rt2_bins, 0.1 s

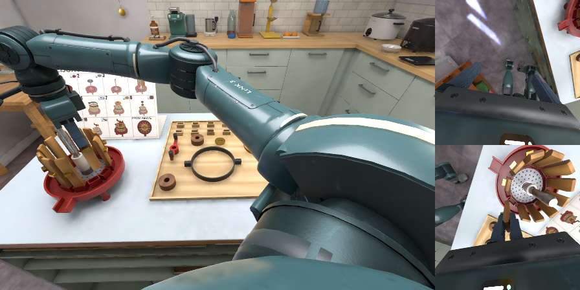R 575 -114 216, -1 0 -100, 100 -9 -1, 11. L 413 225 341, 0 0 -100, 0 -100 0, 110. Base. Head -50 41. Camera 84 -64 510, 49 -58 -66, -76 -65 0

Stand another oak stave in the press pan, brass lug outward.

0 130 134 122 128 129 129 240 128 128 128 128 128 128 0 128 128 128 128 128
